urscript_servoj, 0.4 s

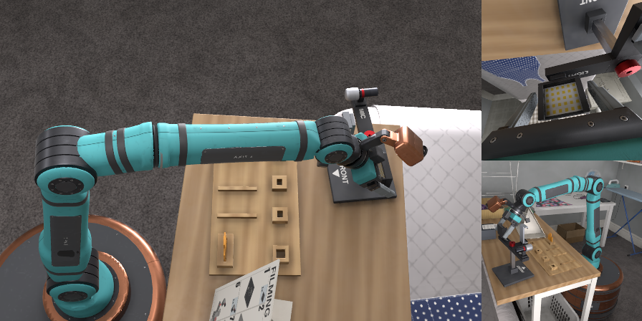R joints -1 8 91 -2 41 3, 886 16 204, 64 0 -77, 1 100 0, 96. Camera 502 -669 1482, 4 51 -86, 99 -11 -2
servoj([-0.0241, 0.1448, 1.5848, -0.0284, 0.7136, 0.0482])
rq_move(33)

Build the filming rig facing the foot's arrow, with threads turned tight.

servoj([-0.0160, 0.0320, 1.6399, -0.0191, 0.7716, 0.0342])
